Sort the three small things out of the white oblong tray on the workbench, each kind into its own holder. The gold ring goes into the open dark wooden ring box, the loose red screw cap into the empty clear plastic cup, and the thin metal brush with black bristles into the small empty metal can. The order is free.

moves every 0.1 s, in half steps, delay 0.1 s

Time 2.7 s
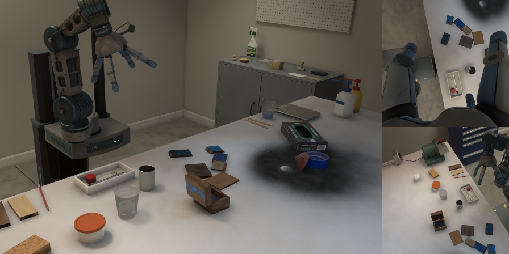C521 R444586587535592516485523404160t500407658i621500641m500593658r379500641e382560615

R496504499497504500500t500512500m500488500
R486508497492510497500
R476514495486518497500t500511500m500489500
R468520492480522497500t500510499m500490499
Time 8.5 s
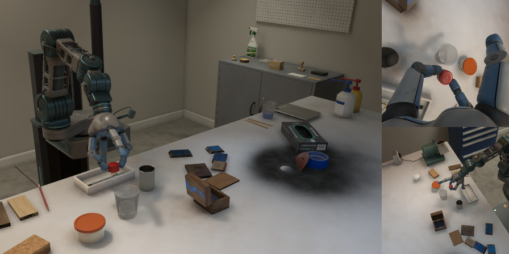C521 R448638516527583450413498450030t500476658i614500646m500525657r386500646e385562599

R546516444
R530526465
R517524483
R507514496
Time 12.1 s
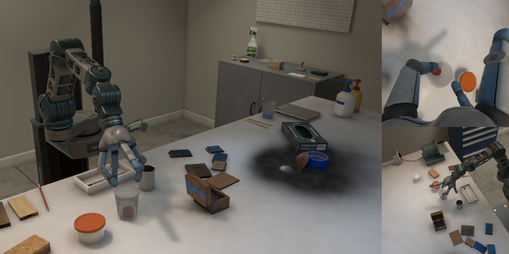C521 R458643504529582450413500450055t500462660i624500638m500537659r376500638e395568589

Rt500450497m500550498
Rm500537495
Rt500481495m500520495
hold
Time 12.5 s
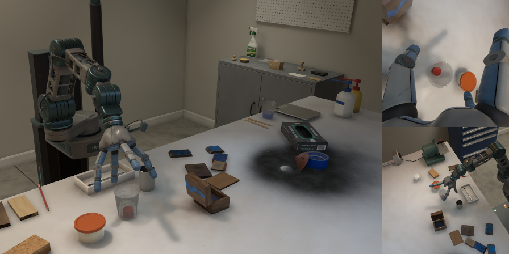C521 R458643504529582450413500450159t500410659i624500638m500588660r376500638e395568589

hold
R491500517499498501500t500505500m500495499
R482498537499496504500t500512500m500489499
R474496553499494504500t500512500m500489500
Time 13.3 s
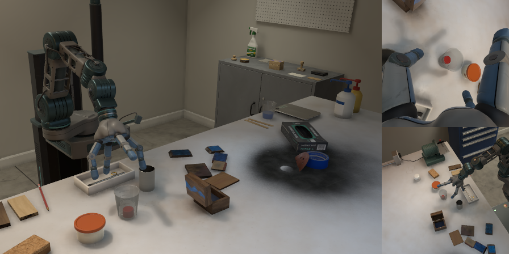C521 R449643522528584453418495444128t500427658i624500638m500575658r376500638e384562601

R458508583515490516500t500511500m500489500
R459512579521490519500t500511500m500489500
R464516572524490522500t500511500m500489500
R469520563527492522500t500511500m500489500
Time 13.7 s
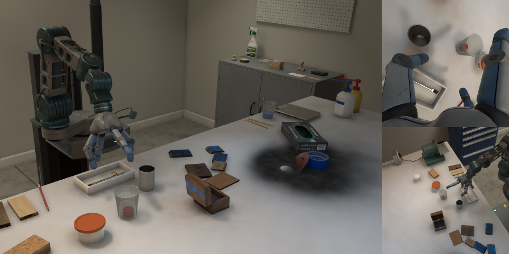C521 R440645539520592465423493437103t500440658i624500638m500562658r376500638e378560607

R474522556527494522500t500512500m500489500
R477524551528494523500t500511499m500488499
R478528549527494522500t500505499m500489499
R480532542524494519500t500503500m500495500
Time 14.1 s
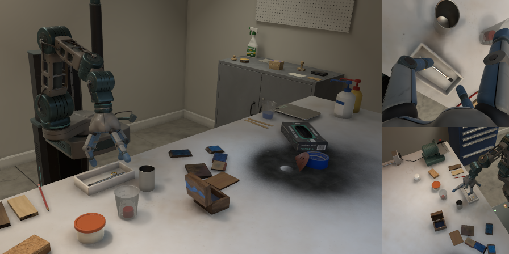C521 R435650549508598481427493433079t500453657i624500638m500551657r376500638e379560607

R481534535521496516500t500502500m500498500
R488536525514498512500t500506499i499500501m500494499r501500501
R494534514508498506500t500501500i500500499m500499500r500500499
R498522507i500500499m500499500r500500499
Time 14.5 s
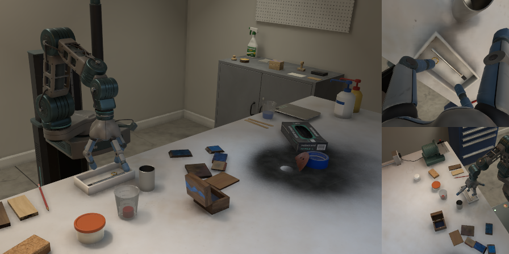C521 R432657556499600493429494430069t500457657i624500638m500545657r376500639e383561604

R499508501501500501500i501500499r499500499
hold
hold
R500510500
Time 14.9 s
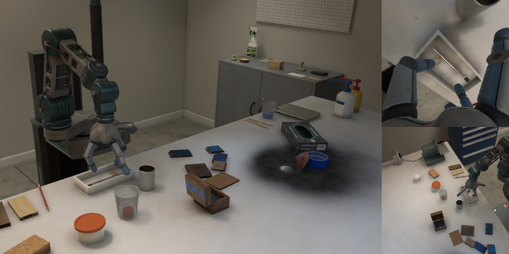C521 R432659557498600494429494430071t500455657i625500637m500545657r375500637e384561603

R500522500
R500528500
R500526500
R500522500
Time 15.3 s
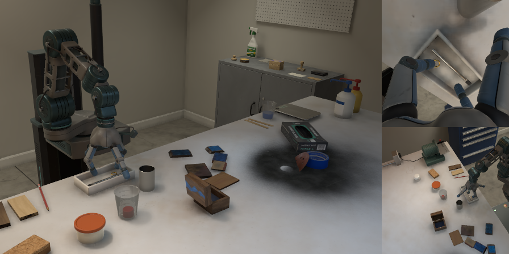C521 R432663557498600494429494430071t500455657i625500638m500545657r376500638e385562602

R500518500
R500512500e497508494
R499508499
R492504494
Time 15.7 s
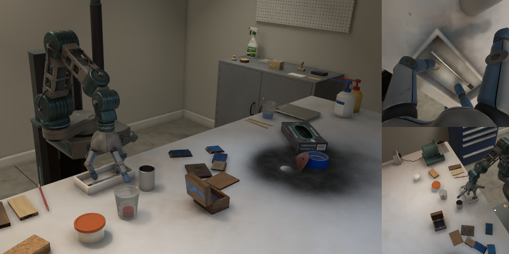C521 R432666557498600494429494430071t500455657i625500638m500545657r376500638e387563600

R487504487
R479504478
R473504476
R475504477
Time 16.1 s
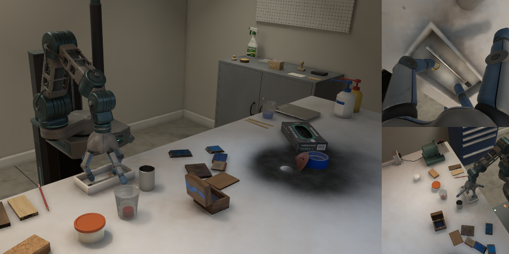C521 R429667554499600495429495430072t500454657i625500638m500545657r376500638e385563599

R478504480
R486504486
hold
hold
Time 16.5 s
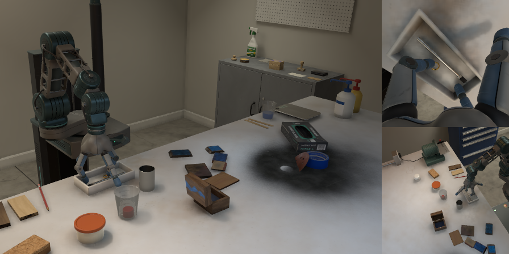C521 R425667551499600495429496429072t500454657i625500638m500545657r376500638e384563598

hold
R504502504500500500500t500507486m500491478
R510500510t500513471m500488470
R515498516501500499500t500511473m500489473
R518498519503500497500t500509483m500491485
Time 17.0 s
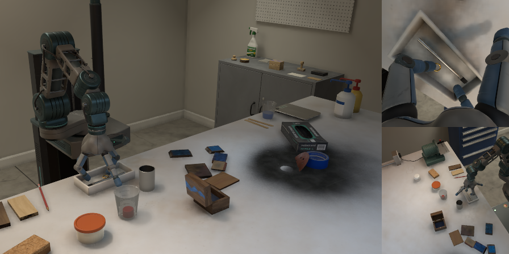C521 R426667551499600495429496429056t500462644i625500638m500537642r376500638e384563598

R518504519504500496500t500499500i499500501m500500499r501500501
R518510516t500506496i495500504m500492494r504500504
R514518512503500497500t500502498i499500501m500496497r501500501
R508524509t500507493i496500504m500490492r503500503
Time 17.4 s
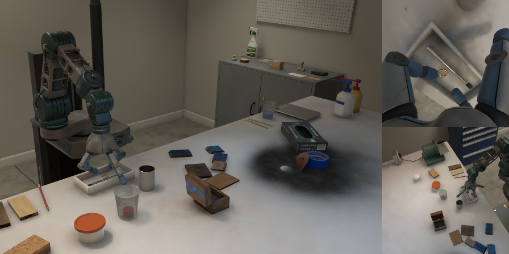C521 R430667555501600497429499430043t500468630i623500639m500531629r376500639e385563599

R501528504t500502499i502500499m500498500r499500499
R500528500t500505496i497500503m500495497r501500501
R501524499t500501499i502500498m500501502r498500498
R500518500t500500501i502500498m500503503r498500498
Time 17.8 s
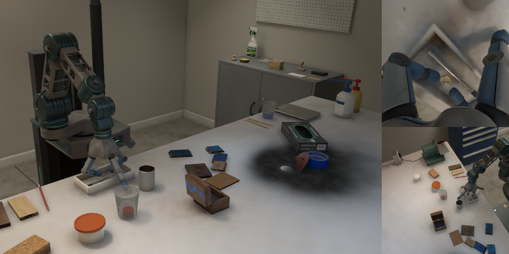C521 R431673556502600498429500429031t500473627i622500640m500524624r378500640e387564597

R500510500
Ri500500499
Ri501500499m500501501
hold
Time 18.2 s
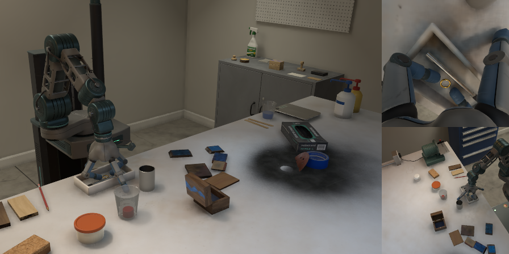C521 R431675556502600498429500429032t500474627i623500639m500526626r376500638e388565596

hold
Rt500504501m500496501
hold
Rt500504501m500496501
Rt500504501m500496501
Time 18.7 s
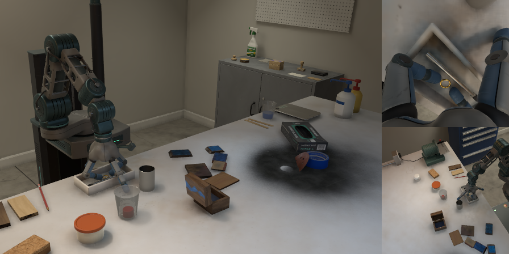C521 R431675556502600498429500429026t500477627i624500638m500523626r376500638e388565596

Rt500504501m500496501
Rt500504501m500496501
Rt500504501m500496501
Rt500504501m500496501
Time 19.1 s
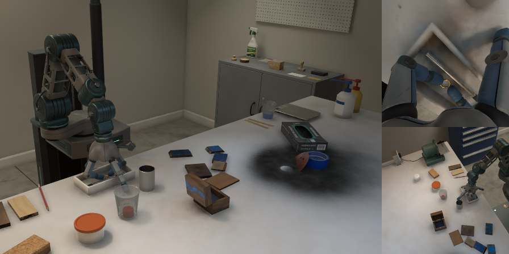C521 R431675556502600498429500429016t500483627i624500638m500518626r376500638e388565596

Rt500499501m500500501
Rt500500499i497500503m500499499r503500502
Ri493500506m500498497r507500506
Rt500502499m500498498
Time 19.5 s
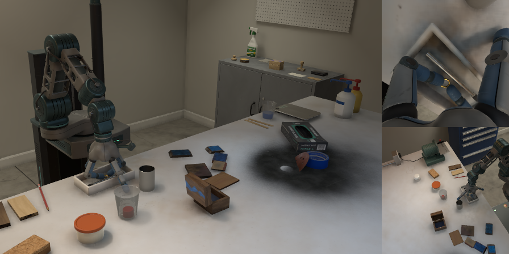C521 R431675556502600498429500429014t500484626i623500639m500516626r377500639e388565596

Ri493500506m500498499r507500505
Ri493500505r507500505
Ri493500505r507500505
Ri493500505r506500504
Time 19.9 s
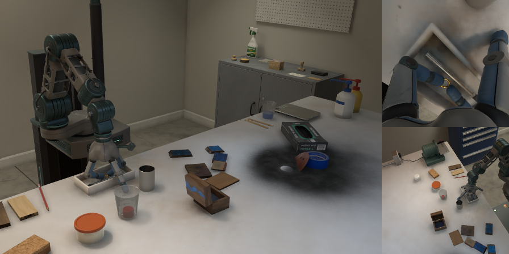C521 R431675556503600498429500429013t500484627i620500641m500516626r385500645e388565596

Ri493500505r506500504
R499502501r506500504
R499488501
R499470501i493500505r506500504
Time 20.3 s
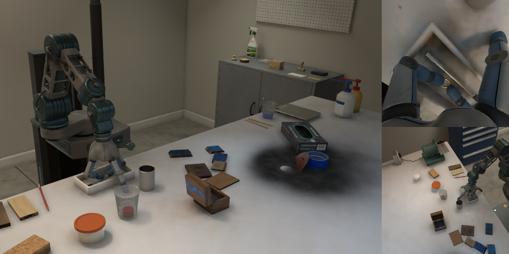C521 R431675556503600497429500429013t500484627i618500643m500516627r390500649e388565597

R500446500i493500505r506500504
R503428500500500500500i493500504m500497498r505500503
R517412495496496499500
R535406491489490494500i495500503
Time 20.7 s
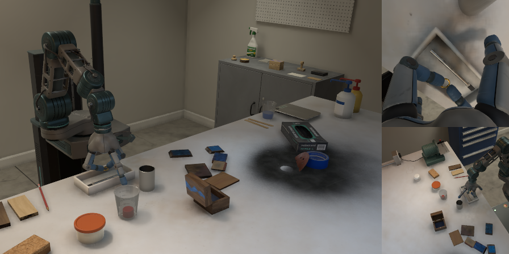C521 R432662556503600497429500429013t500484627i610500649m500516627r397500653e383562601

R557418487482484490500
R572434483478480486500
R581446480473478484500i498500502
R585454479472478483500i497500502
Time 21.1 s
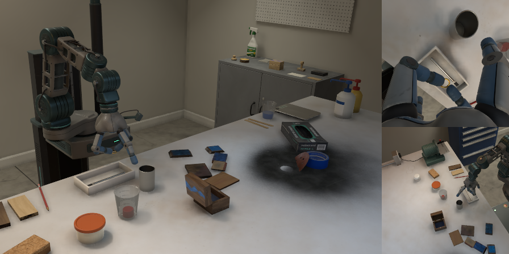C521 R444646553512598485438495422013t500484627i606500651m500516627r398500654e382560605

R588458479473476484500
R594462476473474487500i497500502
R599468473473474490500
R602476473477476494500
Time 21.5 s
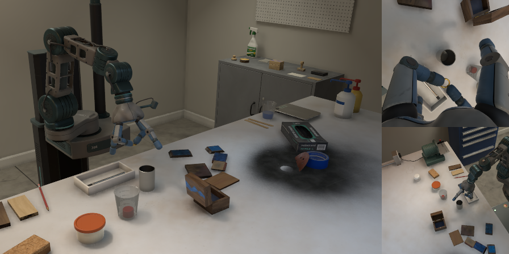C521 R463638547526592470452485414013t500484627i603500653m500516627r398500654e389561604

R604486472482476501500
R607498469484476507500e591526470
R609510469488476514500
R608520471493480521500
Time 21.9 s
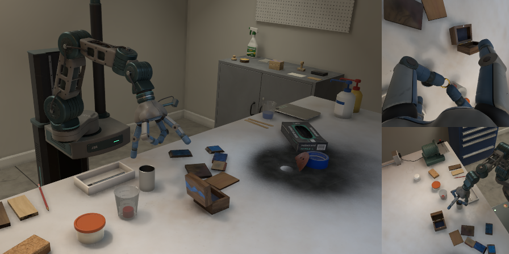C521 R483635542530588465466475409013t500484627i602500654m500516627r398500654e402563600

R608530471495482527500
R605540470497484531500
R598548466498484533500
R592556466498486530500
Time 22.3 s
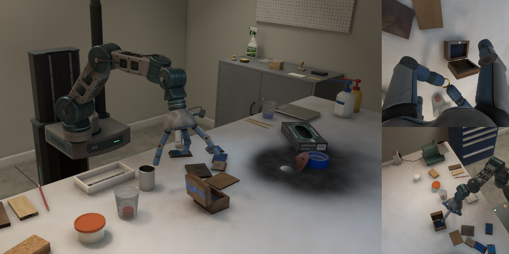C521 R504641536518592466484468406013t500484627i602500654m500516627r398500654e432574594

R575564466498490524500
R557564467497492517500
R533556471497496508500
R516546476499498504500
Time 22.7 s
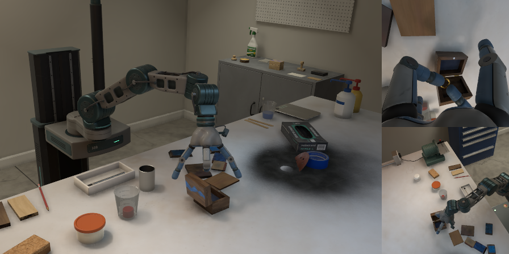C521 R520653529505594467499467406013t500484627i602500654m500516627r398500654e463592593

R503526483
R502510493497500500500
hold
hold
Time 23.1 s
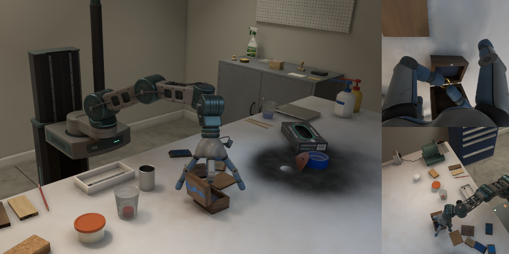C521 R522659526504594466500466406013t500484627i602500654m500516627r398500654e467598592

hold
R504512496
R504522487
R504528485
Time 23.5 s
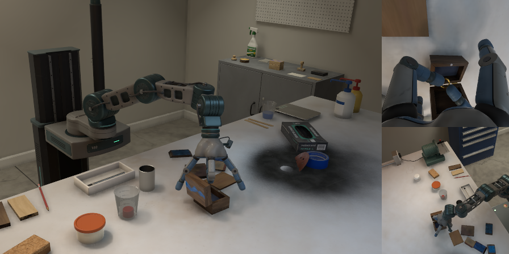C521 R523660525504594466500466406013t500484627i602500654m500516627r398500654e467599592

R504524487
hold
R500504497
hold
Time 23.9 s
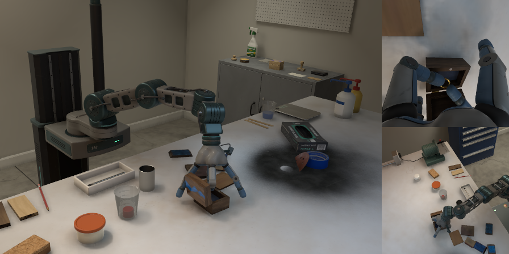C521 R523665523504594466500466406013t500484627i602500654m500516627r398500654e469602590

hold
hold
Rt500501499m500499499
Rt500500499m500499500
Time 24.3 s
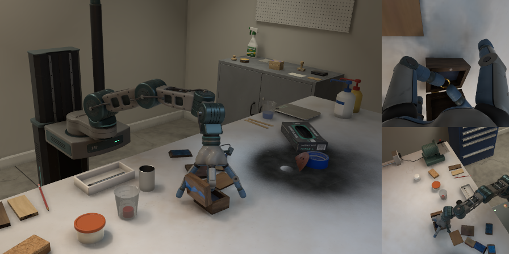C521 R523665523504594466500466406013t500484627i602500654m500516627r398500654e468602590

Rt500498500m500502500
Rt500496500m500504500
hold
Rt500497500i510500494r490500494
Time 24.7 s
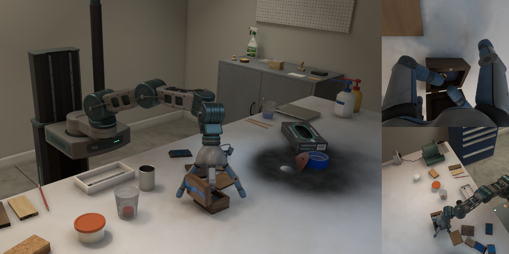C521 R523665523504594466500466406019t500481627i602500654m500519627r398500654e468602590

Rt500498501i514500491r486500491
Ri514500490r486500490
R500492503i513500490r487500490
R497480508i510500492r490500492
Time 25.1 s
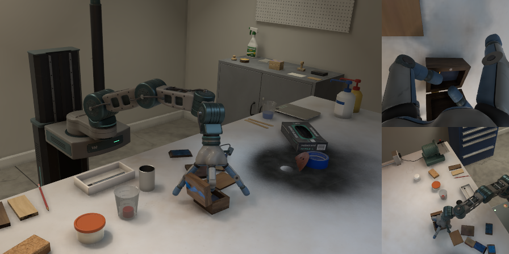C521 R523665523504594466500466406022t500479627i615500645m500520627r385500645e468602590

R496466515m500501501
R493454521
R494448528
R494444531i501500499r499500499
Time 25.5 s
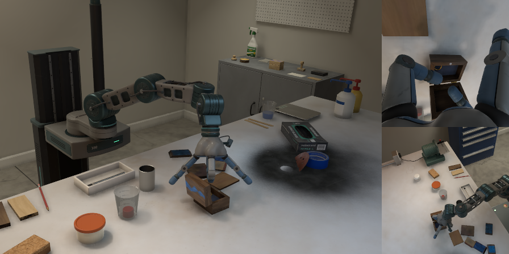C521 R522657526504594466500466406023t500479627i624500639m500521627r377500639e467598592

R493446527
R493456524
R494472517e517490529
R494488508e514496520
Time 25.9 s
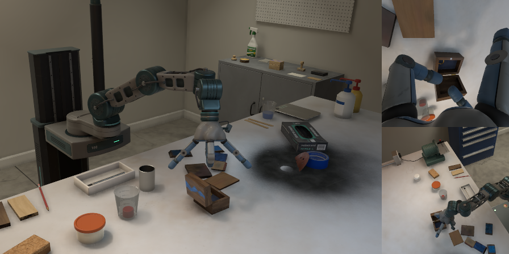C521 R521646531504594466500466406023t500479627i624500638m500521628r376500638e468592598

hold
R497502500
hold
hold
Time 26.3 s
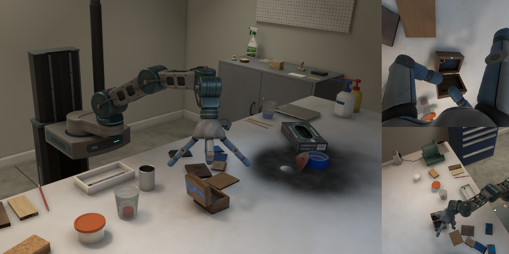C521 R521646532504594466500466406023t500479627i624500638m500521628r376500638e470592600

Rt500493511m500507511
Rt500473526m500529527
Rt500449531m500556531
Rt500440519m500564519
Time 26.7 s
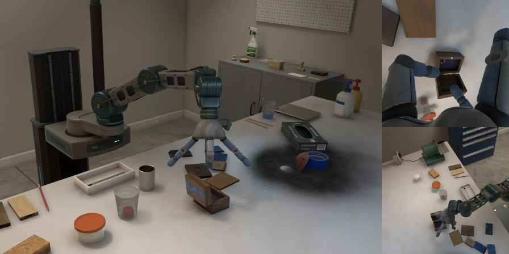C521 R521646532504594466500466406052t500464647i624500638m500535645r376500638e470592600

Rt500453505
Rm500526498
Rt500491498
Rm500504499
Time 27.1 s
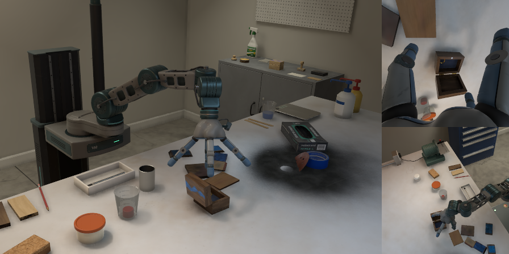C521 R521646532504594466500466406160t500408658i624500638m500591658r376500638e470592600

R499498499t500505499m500495499e494492500
R489494500499498499500t500511500m500489500e462450501
R479494507497494497500t500511500m500489500
R467490512497490494500t500511500m500489500
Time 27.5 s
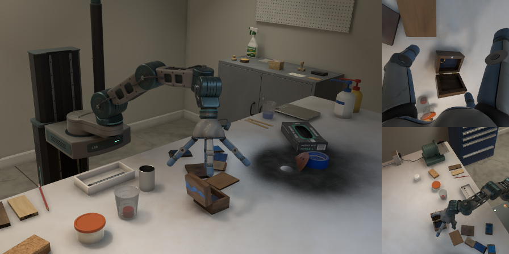C521 R520645532504594465501465406152t500415658i624500638m500586658r376500638e467588600

R459490518497486491500t500510499m500489499
R446488522496482490500t500510499m500489499
R433486523496480487500t500511500m500489500
R430486526497478489500t500512500m500488500
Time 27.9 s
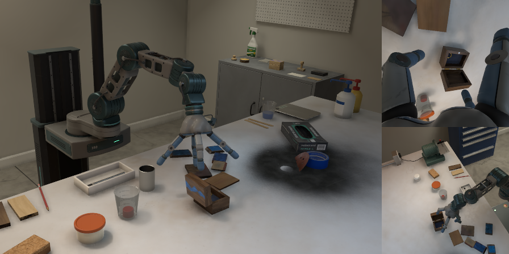C521 R510643536513592462509461408126t500428657i624500638m500573657r376500638e451572604

R426490527499478490500t500512500m500487500
R426492527499476493500t500512500m500488500
R425494529500476494500t500512500m500488500
R426496527501478496500t500512500m500488500
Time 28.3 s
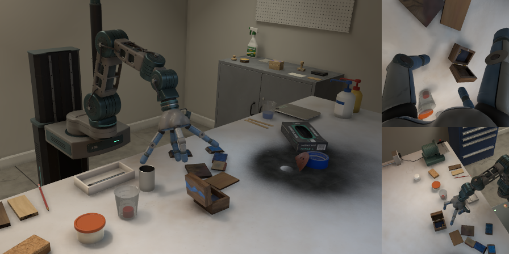C521 R496641541526589463521458412097t500443658i624500638m500559657r376500638e430562611

R426498524504478496500t500512500m500488500
R426500524507476499500t500512500m500488500
R425504523507476502500t500512500m500488500
R426506524510478504500t500512500m500488500
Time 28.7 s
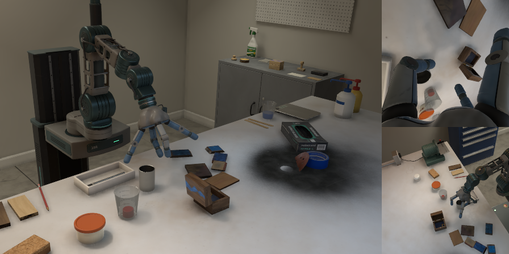C521 R481640547534589470534459416069t500458658i624500638m500545658r376500638e414559616

R429510524513478507500t500512500m500488500
R432514522513478510500t500512500m500488500
R436518517515480513500t500512500m500488500
R442518518517482514500t500512500m500488500
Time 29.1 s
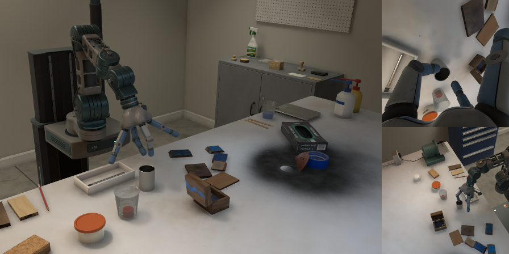C521 R466643552534592482549466420040t500472658i624500638m500531658r376500638e404559618

R446520516517482517500t500506500m500488500
R449522516517484517500t500504500m500494500
R450524518517484517500
R452526516515484516500t500505498i498500502m500495497r501500501
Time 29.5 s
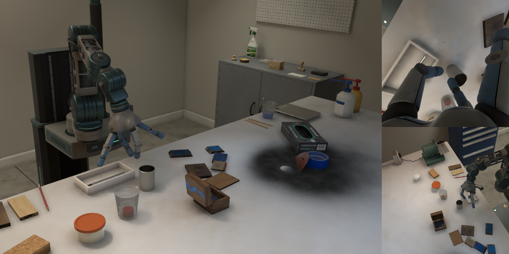C521 R453648557523597498563484424020t500481658i624500638m500520658r376500638e402559614

R453528515514484514500t500501500i499500500m500499500r500500501
R457530514513486513500i499500500m500498500
R464532512511488511500i501500499m500500501
R474532508508492509500
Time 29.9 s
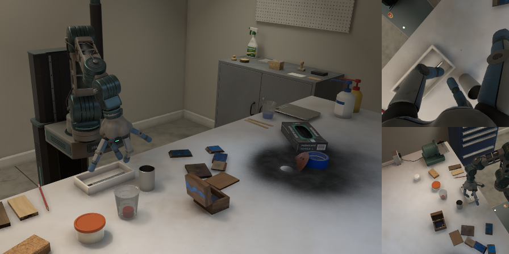C521 R445653560515599508571495430016t500483658i623500639m500518657r376500638e401559611

R484530504506496506500
R493522504
hold
R500502500
